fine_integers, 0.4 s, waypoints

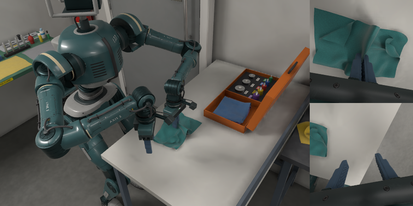R 447 -158 164, 1 0 -100, 51 -86 0, 60. L 400 76 46, 0 0 -100, -1 -100 0, 3. Base. Camera 912 -644 879, -51 59 -62, 80 60 -9
44731,-15782,16445,30266,8334,73,5953,39999,7557,4566,-31413,207,-11,332,0,0,0

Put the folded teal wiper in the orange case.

44725,-15781,16434,30266,8335,73,5953,40159,7614,17108,-31405,199,-7,531,-8,-5,-1
